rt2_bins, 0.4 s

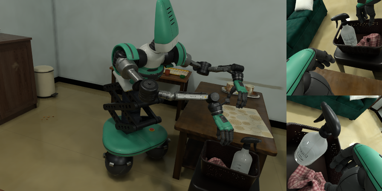R 739 22 582, 1 1 -100, 99 -13 1, 31, tips 15 24 124, 21 70 125, 4 70 125, -12 70 122, -28 72 109. L 602 302 679, -9 -22 -97, -92 38 0, 88, tips 15 5 125, 21 -99 126, 4 -98 125, -12 -99 122, -28 -99 105. Base. Camera 1207 -917 1183, -71 59 -38, 61 79 8

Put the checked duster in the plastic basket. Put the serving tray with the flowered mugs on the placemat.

0 100 150 178 128 128 128 174 128 128 128 128 128 128 128 128 128 128 128 128 128 128 128 128 128 128 128 128 128 20 128 128 128 128 128 128 128 128 128 128 128 128 128 128 128 128 128 128
